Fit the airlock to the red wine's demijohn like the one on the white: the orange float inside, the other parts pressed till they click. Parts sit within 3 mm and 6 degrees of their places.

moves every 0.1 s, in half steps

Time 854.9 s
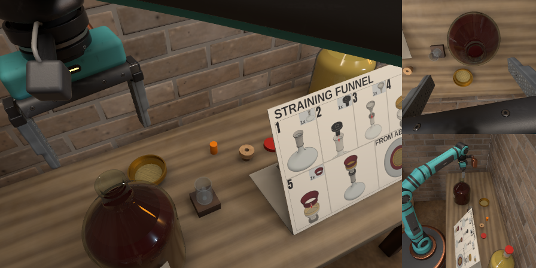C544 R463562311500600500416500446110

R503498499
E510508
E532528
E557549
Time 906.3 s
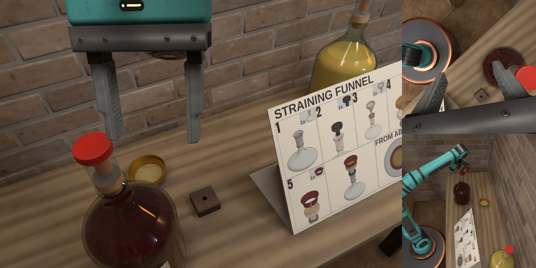C544 R485547297496593463401500511068

hold
hold
hold
hold
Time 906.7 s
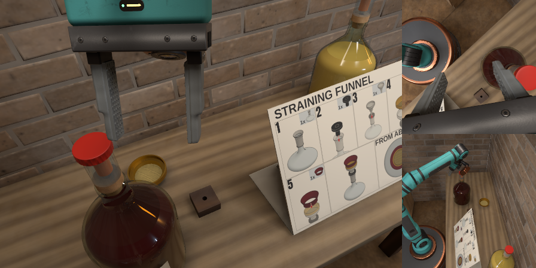C544 R485547297496593463401500511068

done
